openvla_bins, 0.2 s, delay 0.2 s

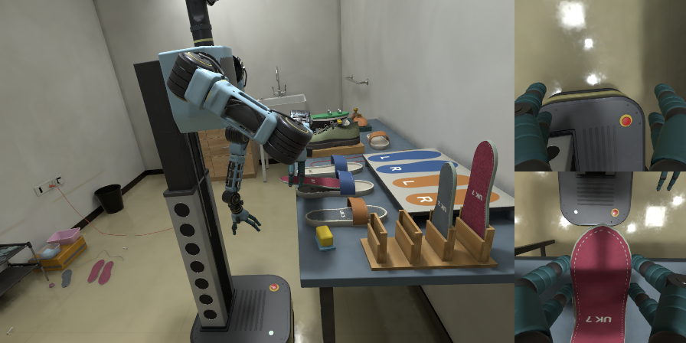R 140 28 1018, -1 92 39, 8 -39 92, 59, tips 18 -37 131, 19 39 131, -19 39 131, -19 -37 131. L -55 295 1424, 31 78 55, 94 -19 -27, 112, tips 19 66 131, 19 -66 131, -19 -66 131, -19 66 131. Base. Camera 1281, -14 -92 -37

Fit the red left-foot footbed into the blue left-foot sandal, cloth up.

141 132 127 126 131 122 101 128 128 128 128 128 128 128 128 128 128 128 128 128 128 128 128 128 128 255 128 128 128 128 128 128 128 128 128 128 128 128 128 128 128
